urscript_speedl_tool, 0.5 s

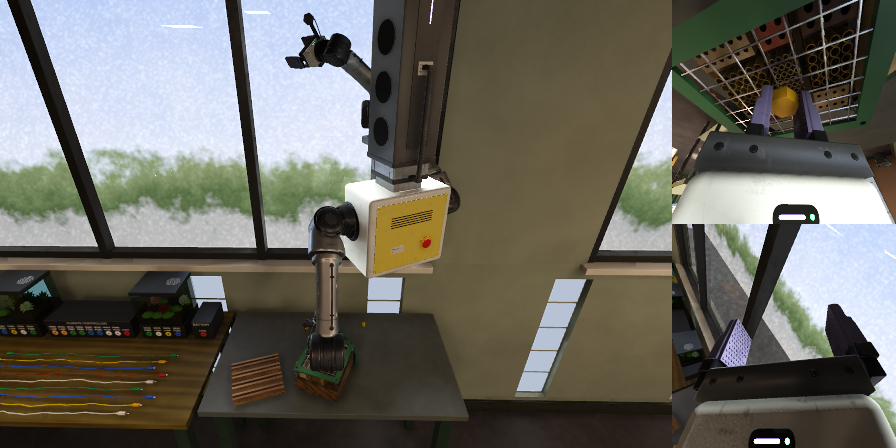R -130 -22 1303, -78 1 62, 50 -59 63, 94. L -47 1061 974, 0 100 1, 77 0 64, 29. Base. Camera 1189, 0 44 90, 100 0 0

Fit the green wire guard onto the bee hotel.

speedl(in_tool([0.000, 0.000, 0.000, 0.00, 0.00, 0.00]), a=5) # right
rq_move(0) # right
speedl(in_tool([0.001, -0.002, 0.025, 0.00, 0.00, 0.00]), a=5) # left
rq_move(254) # left
set_base([0.000, 0.000, 0.000])
